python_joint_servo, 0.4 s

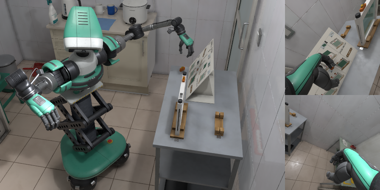R joints 132 56 -58 44 -104 107 155, 529 -521 1215, 1 0 -100, 97 25 0, 30, tips 15 25 125, 21 69 125, 4 69 126, -13 70 121, -27 72 109. L joints 99 100 -62 90 95 -81 -7, 439 579 1020, -5 -1 -100, -100 -3 5, 42, tips 15 -18 125, 24 -75 125, 6 -75 125, -10 -40 66, -21 -39 60. Torso joints 161. Base. Camera 1409 -936 2049, -53 59 -61, 75 66 -1
right.servo_j([2.309, 0.972, -1.006, 0.769, -1.810, 1.862, 2.706])
right.gripper.move(0.030)
right.move_thumb(0.015, 0.025, 0.125)
right.move_index(0.021, 0.069, 0.125)
right.move_middle(0.004, 0.069, 0.126)
right.move_ring(-0.013, 0.070, 0.121)
right.move_little(-0.027, 0.072, 0.109)
left.servo_j([1.731, 1.740, -1.076, 1.568, 1.666, -1.405, -0.126])
left.gripper.move(0.042)
left.move_thumb(0.015, -0.018, 0.125)
left.move_index(0.024, -0.075, 0.125)
left.move_middle(0.006, -0.075, 0.125)
left.move_ring(-0.010, -0.040, 0.066)
left.move_little(-0.021, -0.039, 0.060)
torso.move(0.161)
base.move(0.000, 0.000, 0.000)

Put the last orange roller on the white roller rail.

right.servo_j([2.303, 0.975, -1.006, 0.774, -1.808, 1.859, 2.707])
right.move_index(0.021, 0.069, 0.126)
right.move_ring(-0.013, 0.069, 0.121)
left.servo_j([1.782, 1.901, -1.318, 1.488, 1.836, -1.243, -0.473])
left.gripper.move(0.041)
left.move_index(0.024, -0.074, 0.125)
left.move_ring(-0.010, -0.040, 0.065)
torso.move(0.162)
